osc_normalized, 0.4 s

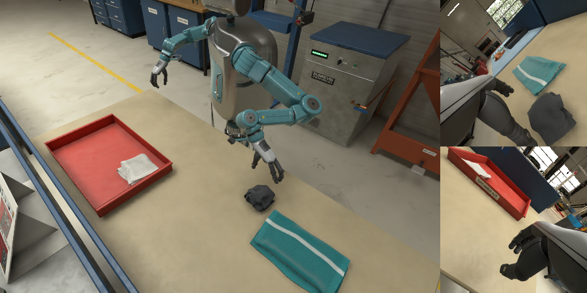R 402 -226 952, 0 0 -100, 90 43 0, 35, tips 15 22 124, 21 72 126, 4 72 125. L 104 588 946, -6 12 -99, 43 -89 -14, 96, tips 15 13 123, 21 -105 125, 4 -106 125. Base. Camera 467 1161 1675, -22 -71 -67, -96 29 1

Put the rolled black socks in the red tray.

[0.000, 0.000, 0.000, 0.000, 0.000, 0.000, 0.26, 0.000, 0.000, 0.000, 0.000, 0.000, 0.000, 0.000, 0.000, 0.000, 0.019, 0.026, -0.045, 0.000, 0.001, 0.005, -1.00, 0.000, 0.000, 0.000, 0.000, 0.000, 0.000, 0.000, 0.000, 0.000, 0.000, 0.000, 0.000]
